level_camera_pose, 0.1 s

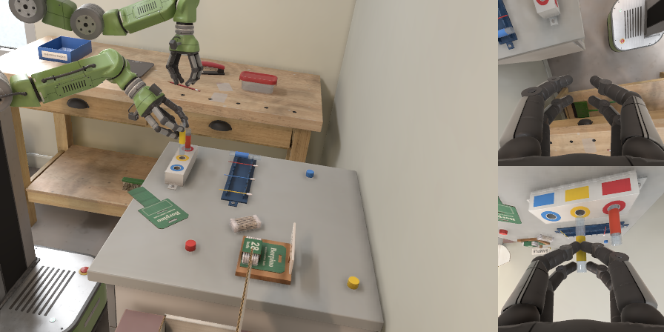R -139 551 1126, 78 57 -25, 30 0 95, 0, tips 18 -7 146, 18 6 146, -18 15 146, -18 -14 146. L -158 502 1401, 6 99 -15, -93 11 35, 25, tips 18 21 147, 18 -20 147, -18 -20 147, -18 20 147. Base. Camera 679, 6 50 87, 99 -11 0
R465638532578557475530500595000t500500500i500500500m500500500r500500500 L460626600506599485407511535025t500500500i500500500m500500500r500500500 B500500500

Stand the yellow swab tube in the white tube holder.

R466638531t500502499i500496499m500495498r500505499 L460626600506599485407511535026
